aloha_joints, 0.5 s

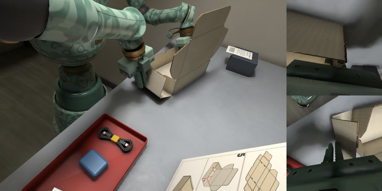R joints 100 43 -117 128 -139 70 -81, 402 -141 878, 23 15 -96, 40 89 23, 7. L joints 34 20 -29 102 60 -105 41, 540 153 841, 41 -19 -89, 43 90 1, 9. Torso joints 314. Base. Camera 531 -589 1263, -18 70 -69, 93 35 10
[0.586, 0.349, -0.509, 1.776, 1.054, -1.836, 0.713, 0.08, 1.748, 0.753, -2.049, 2.229, -2.432, 1.230, -1.414, 0.07, 0.314, 0.000, 0.000, 0.000]

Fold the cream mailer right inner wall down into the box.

[0.562, 0.350, -0.517, 1.755, 1.000, -1.752, 0.667, 0.00, 1.762, 0.752, -1.938, 2.174, -2.238, 1.155, -1.491, 0.57, 0.313, 0.000, 0.000, 0.000]
